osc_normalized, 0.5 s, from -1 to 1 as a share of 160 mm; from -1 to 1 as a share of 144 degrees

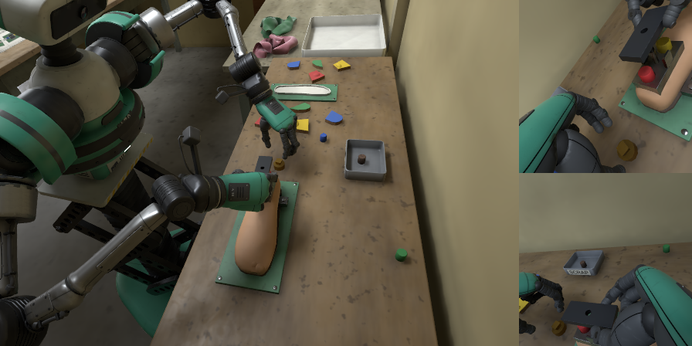R 475 -70 126, -2 80 -60, 100 2 -2, 14, tips 14 27 124, 15 67 125, 6 45 62, -10 43 56, -22 42 51. L 481 91 67, -1 -2 -100, -86 51 0, 51, tips 15 -11 124, 23 -76 125, 6 -76 125, -10 -41 66, -21 -40 59. Base. Camera 626 -513 595, -23 68 -70, 97 22 -11

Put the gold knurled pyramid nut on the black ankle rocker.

[0.000, 0.010, -0.007, 0.000, 0.000, 0.000, 0.99, 0.000, 0.000, 0.000, 0.000, 0.000, 0.000, 0.000, 0.000, 0.000, 0.000, 0.000, 0.000, 0.000, 0.000, 0.000, -0.004, 0.001, -0.012, 0.005, 0.001, -0.002, 0.13, 0.000, -0.012, 0.001, 0.000, -0.018, 0.001, -0.002, -0.017, 0.007, 0.000, 0.006, 0.002, -0.002, 0.006, -0.001, 0.000, 0.000, 0.000]
